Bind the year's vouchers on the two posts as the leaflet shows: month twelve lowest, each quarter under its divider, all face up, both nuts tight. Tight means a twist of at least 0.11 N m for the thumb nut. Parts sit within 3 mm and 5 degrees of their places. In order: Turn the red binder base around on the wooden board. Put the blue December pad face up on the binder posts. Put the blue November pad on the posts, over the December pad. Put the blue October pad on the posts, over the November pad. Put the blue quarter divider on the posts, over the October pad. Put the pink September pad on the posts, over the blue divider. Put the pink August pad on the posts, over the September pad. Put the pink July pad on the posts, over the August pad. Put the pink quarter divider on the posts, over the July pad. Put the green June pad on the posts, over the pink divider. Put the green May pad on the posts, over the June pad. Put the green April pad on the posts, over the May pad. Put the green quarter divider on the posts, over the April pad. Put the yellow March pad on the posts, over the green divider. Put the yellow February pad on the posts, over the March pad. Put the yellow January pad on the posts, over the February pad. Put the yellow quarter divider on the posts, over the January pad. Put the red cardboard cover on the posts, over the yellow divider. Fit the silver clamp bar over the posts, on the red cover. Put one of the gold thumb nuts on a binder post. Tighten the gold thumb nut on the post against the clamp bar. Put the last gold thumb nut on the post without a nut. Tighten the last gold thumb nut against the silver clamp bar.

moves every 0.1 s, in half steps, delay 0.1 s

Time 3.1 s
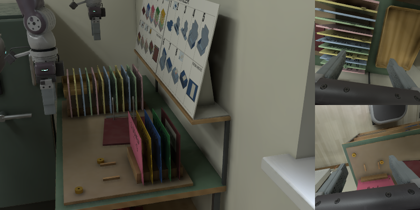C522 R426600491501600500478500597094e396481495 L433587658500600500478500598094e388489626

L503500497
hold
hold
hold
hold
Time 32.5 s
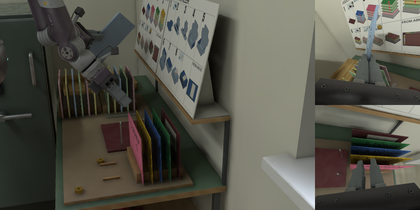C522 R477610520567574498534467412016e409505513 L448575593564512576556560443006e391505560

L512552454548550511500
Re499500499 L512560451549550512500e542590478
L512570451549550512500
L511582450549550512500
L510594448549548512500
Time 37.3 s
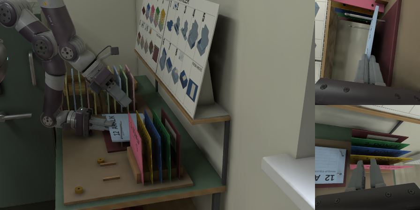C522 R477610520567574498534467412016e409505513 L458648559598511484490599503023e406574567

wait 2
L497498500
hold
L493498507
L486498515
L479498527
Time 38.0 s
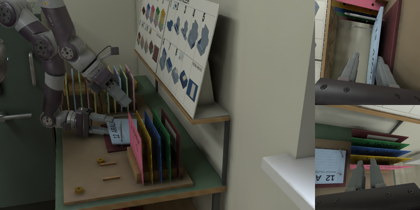C522 R477610520567574498534467412016e409505513 L456648561598511484490599503039e406574567

L471498537
L468498539
L471496537
L476490530499500499500e508500527
L481482520496498498500e509496510
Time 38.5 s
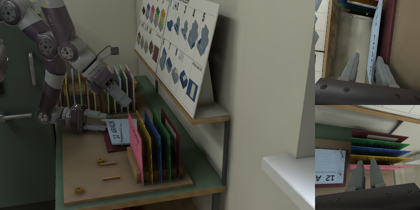C522 R477610520567574498534467412016e408505513 L450648569598511484489599503039e408575576

L490472519492488497500
L502458526482478495500
L509446537469464490500
L514438549460452488500
L510434556453444486500
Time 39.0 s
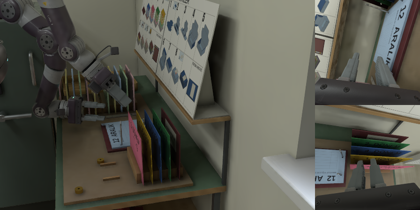C522 R477610520567574498534466412016e408505513 L450638577600506503495599484039e408567569

L497434556450440486500
L483436553448438485500
L475440550448438485500
L466444546448438485500
L459448547448436485500
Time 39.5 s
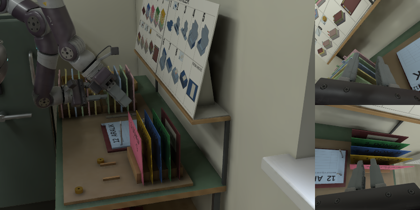C522 R477610520567574498534467412016e408505513 L446619593582509556530576443039e405546557

L455452546447436486500
L452458543448438487500
L448466541448438487500
L447472543448438487500
L447478543447438486500
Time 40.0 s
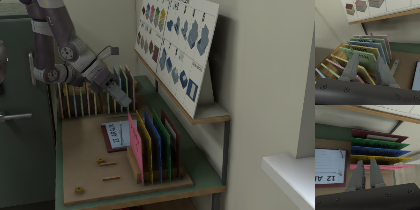C522 R477610520567574498534467412016e408505513 L435610604549533581568544441039e400520561

L447482543447438486500
L447490540448440487500
L450498540448440487500
L451504541448438487500
L453510540447438486500
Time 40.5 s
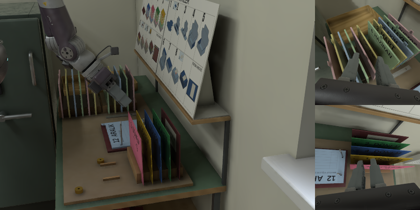C522 R477610520567574498534467412016e408505513 L421607616510568572596512475039e395500580

L456516537450444486500
L462516532455450489500
L470514524465462491500
L481510517478474493500
L488504508489486497500
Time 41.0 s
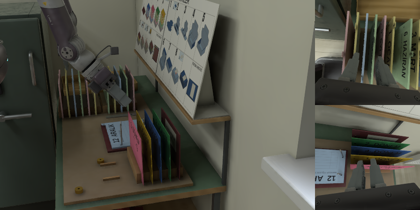C522 R476610520567574498534466412016e408505513 L411612625493591540598500517039e390494599

hold
L497498500
hold
hold
L497508503500500500477
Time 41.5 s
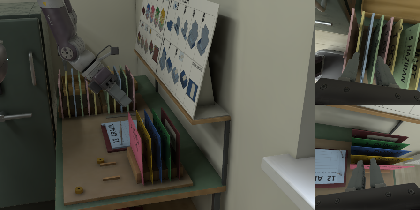C522 R477610520567574498534466412016e408505513 L410612625492593537598500521039e390494600

L496518504
L494526508
L494532514
L494536514
L495536512500500500500
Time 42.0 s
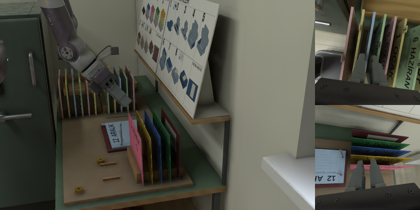C522 R477610520567574498534466412016e408505513 L410619628491593537598500522016e394500603

L495528512
L497518508
L497508503
hold
hold
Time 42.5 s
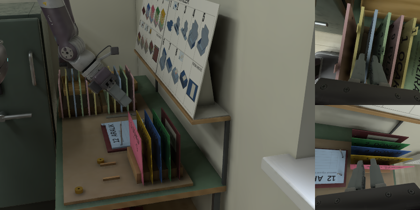C522 R477610520567574498534466412016e408505513 L409625630491593537598501522016e396505605

L499498499500500500485
hold
hold
hold
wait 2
L497494500
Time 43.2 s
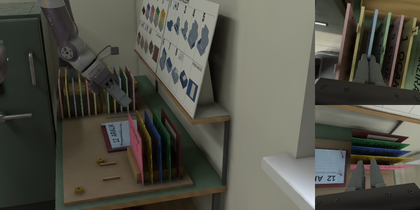C522 R476610520567574498534466412016e408505513 L409625630491593537598501522006e396504604

L497486500
L499472499
L499456496
L501436489
L504418480
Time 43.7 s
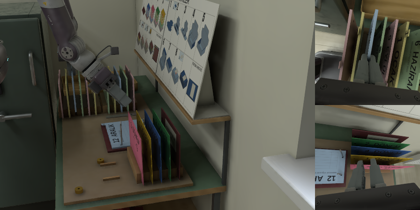C522 R477610520567574498534466412016e408505513 L409615629491593537598501521006e391496603

L507404472
L508396464
L509394459504502502500
L513398458508508503500
L519412456517518504500
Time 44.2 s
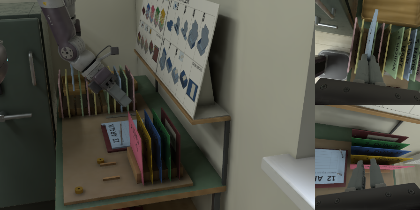C522 R476610520567574498534466412016e408505513 L412588619492591540598501519006e375480593

L528428456527528506500
L535444455538538509500
L541456455545544511500
L545466457548548511500
L546472458548550511500
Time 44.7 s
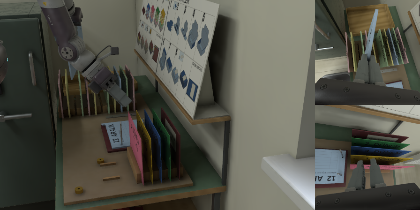C522 R477610520567574498534466412016e408505513 L423573606508568573597511480006e375481580

L547480460548550511500
L547488460548550511500
L545496460549550510500
L545504460549552510500
L545512460550552511500
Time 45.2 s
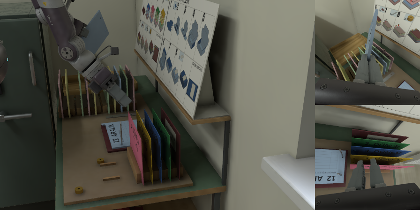C522 R477610520567574498534466412016e408505513 L435571596537536585580534450006e383491565

L542520457549550512500
L539530457548550511500
Re499500499 L536538457548550511500e542574454
L535548455548552511500
L534558454548552511500
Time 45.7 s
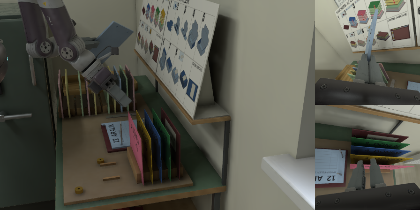C522 R477610520567574498534467412016e408505513 L446580584573506569549567443006e393509552

L528568453549550512500
L525576453549550512500
L522584450549552512500
L518594449549552512500
L514606450548552511500
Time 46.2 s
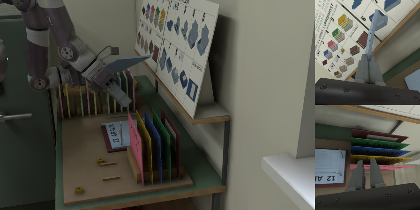C522 R477610520567574498534467412016e408505513 L454601570596492527517592466006e403538551

L511612450546550512500
Re501500501 L505606455542544511500e532596544
L502594463535538509500
L498568474525528507500
L497540484515518505500
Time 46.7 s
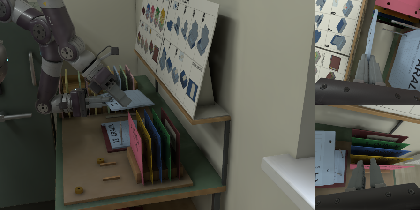C522 R477610520567574498534467412016e408505513 L457627559599497488502600497006e410562561

L497518494508508503500
L499506499
L497500500
hold
hold
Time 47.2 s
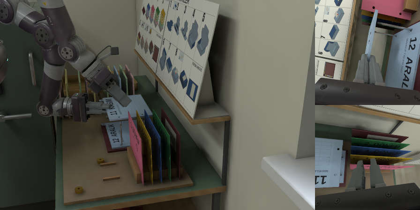C522 R477610520567574498534467412016e408505513 L456630558599500485500600500006e410563562

L500500500500502497500
L504504499
L504506499
L501506499
L499508499
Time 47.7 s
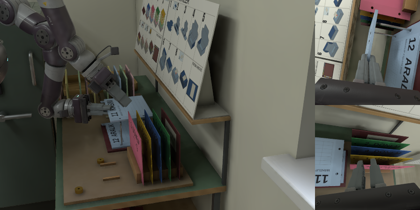C522 R477610520567574498534467412016e408505513 L458632557599499484501600500006e410565563

L499510501
L499508501
L499506501
hold
hold
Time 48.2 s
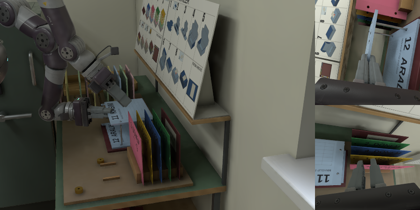C522 R477610520567574498534467412016e408505513 L458634557599499484501600500006e410567563

L497498500
L497498500500500497500
hold
hold
L499502501500500500500
L499510501
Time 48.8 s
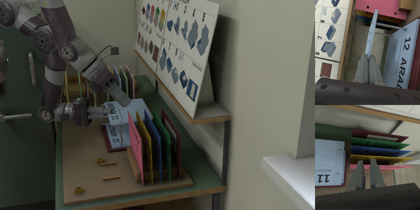C522 R477610520567574498534467412016e408505513 L458634557599498484502600500006e409568563

L499524501501500504500
L497536503502500509500
L498546504505500514500
L500548503506500519500
L500534500505500514500
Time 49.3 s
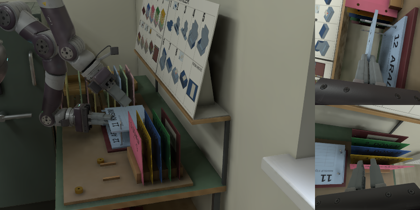C522 R477610520567574498534467412016e408505513 L458645558598506483495600502006e408574564

L499522501502500509500
L499510501
hold
L500498500500498500500
hold
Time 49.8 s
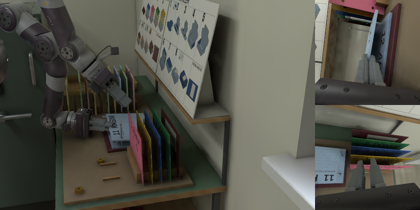C522 R477610520567574498534467412016e408505513 L458648558598510483490599503006e408574565

hold
L499498501500500500528
hold
L499498501
hold
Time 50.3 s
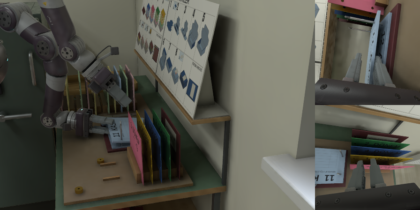C522 R477610520567574498534467412016e408505513 L458648558598511483490599503034e408574565

hold
hold
L496498504
L491498511
L483498520
L474498531
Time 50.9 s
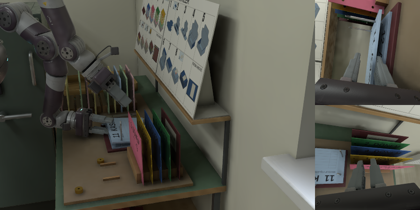C522 R477610520567574498534467412016e408505513 L457648559598510483490599503034e409574566

L468498539
L470498538
L473494533
L478488523499496499500
L485480516494492497500
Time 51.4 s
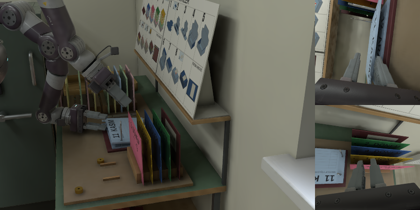C522 R477610520567574498534467412016e408505513 L449647569598511484490599502034e410575573

L497466521486484494500
L511454530475472493500
L523446544464458490500
L528442552454446488500
L527442557450440486500
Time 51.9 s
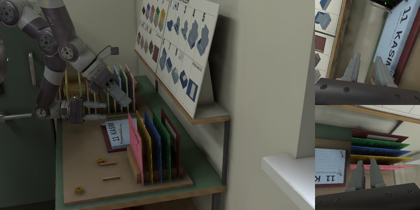C522 R477610520567574498534466412016e408505513 L452636577600504508498598479034e410566566

L520442558448440485500
L514444557448438485500
L510446556448438487500
L506450554448438487500
L503454551447438486500
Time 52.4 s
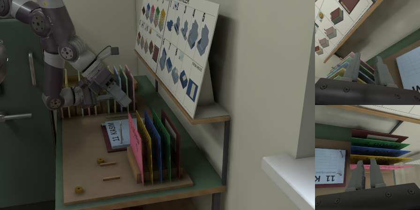C522 R477610520567574498534467412016e408505513 L457622592582508557531576443034e409546559

L499456550447438486500
L496460549448440487500
L496466549448440487500
L496470549447440486500
L498476548447440486500
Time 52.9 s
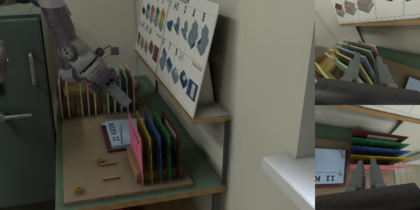C522 R477610520567574498534467412016e408505513 L457611608540539583576537446034e409524568

L498480548447440486500
L498486548447440486500
L499492547447442486500
L499502547448442487500
L500508545448444487500
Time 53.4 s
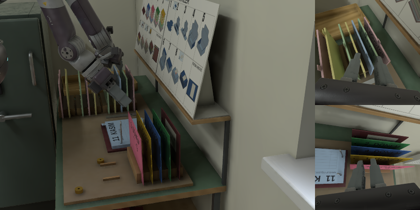C522 R477610520567574498534467412016e408505513 L457609619507572570598509481034e410513586

L499512541452448489500
L498514534461456489500
L499512523472468493500
L499506514482482495500
L497502506492492497500
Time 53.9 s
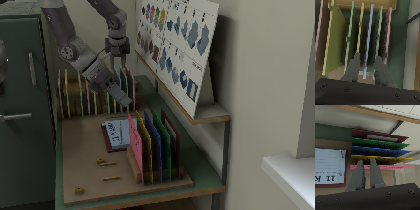C522 R477610520567574498534466412016e408505513 L458612629492592538598501520034e410514600

hold
hold
hold
L497506503500500500482
L497516506
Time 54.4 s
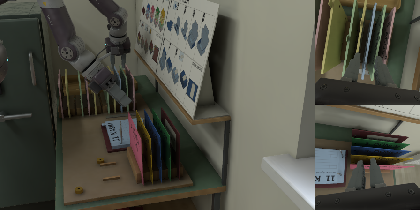C522 R476610520567574498534466412016e408505513 L457614629491593537598500522015e410514601

L495526510
L495532512
L494536514
L495534515
L495528512
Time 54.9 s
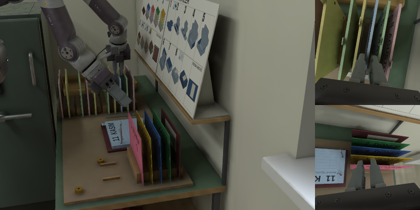C522 R477610520567574498534466412016e408505513 L457622633491593537598501522016e412520603

L495518507
L497508503
L497502500
hold
L497498500
L497498500501500499485
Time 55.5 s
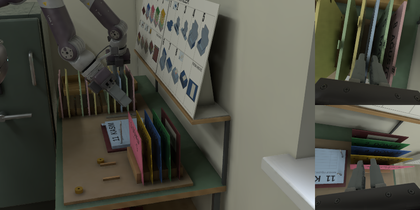C522 R477610520567574498534466412016e408505513 L456625634492593537598500522016e413522604

hold
hold
hold
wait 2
L500492500
L500484500500500500500
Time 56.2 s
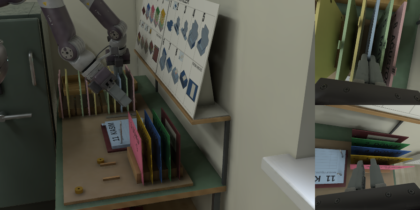C522 R477610520567574498534466412016e408505513 L456625634492592537598500522006e413522604

L499470499
L499454496
L499432487
L503416479
L506400471
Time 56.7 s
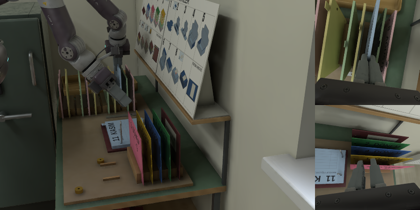C522 R477610520567574498534466412016e408505513 L457610631492592537598500522006e409512602

L506392462
L504390459504504502500
L501396462508510503500
L495410464518520505500
L490426468531530507500
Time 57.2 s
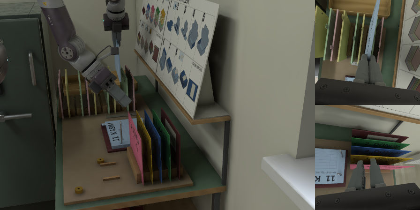C522 R477610520567574498534466412016e408505513 L458581620495588547599501510006e401498593

L482444471541540509500
L476458473548546511500
L475468472549548512500
L476476470549548512500
L478484469549548512500
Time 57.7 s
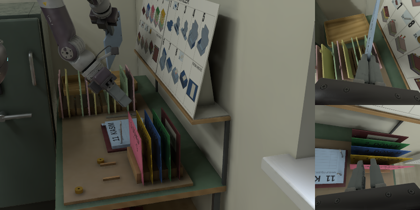C522 R476610520567574498534466412016e408505513 L452572613517559579594515469006e393492580

L480492469549548512500
L483500467549548512500
L483506464548550511500
L488512463548550511500
L491518460549548512500
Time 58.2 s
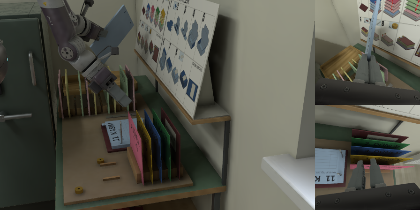C522 R476610520567574498534467412016e408505513 L449573603552523582569546444006e391497568

L495526456549548512500
L500534455548548511500
L501542453548548511500
L502550452550548511500
L505560449550548511500
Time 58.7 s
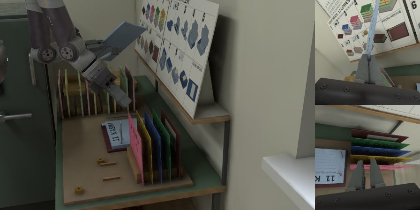C522 R477610520567574498534467412016e408505513 L449583590582499558539575447006e398516558

L508570447548550511500
L511580447548550511500
Re499500499 L513592445549548512500e556614517
L513604445548546511500
L511612447545546511500
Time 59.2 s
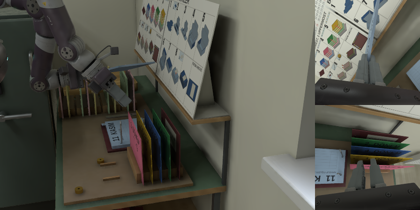C522 R477610520567574498534467412016e408505513 L453607574599492512510596476006e410545560

L508608455538540509500
L506594465531532507500
L504566478522522504500
L502540487514512504500
L502518496507504502500
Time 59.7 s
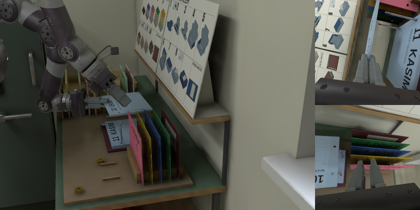C522 R477610520567574498534467412016e408505513 L454630565599499484501600499006e412564569

hold
hold
hold
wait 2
L500496503
hold
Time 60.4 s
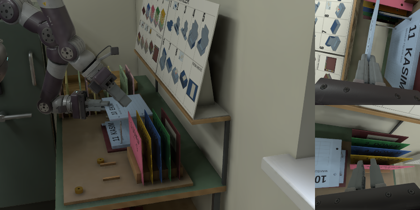C522 R477610520567574498534467412016e408505513 L455630565599499484501600500006e412564570

hold
L499498501
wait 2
L500500500500502497500
L501502499500504497500
L503504497499504499500
L504504496
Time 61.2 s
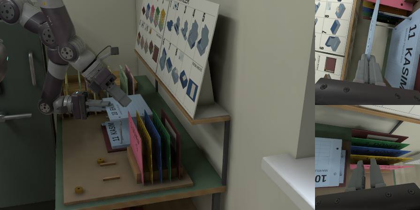C522 R477610520567574498534467412016e408505513 L455631565598498482502600500006e413565571

L503504497500502500500
L500506500
L499508501
L497508500
L497506500
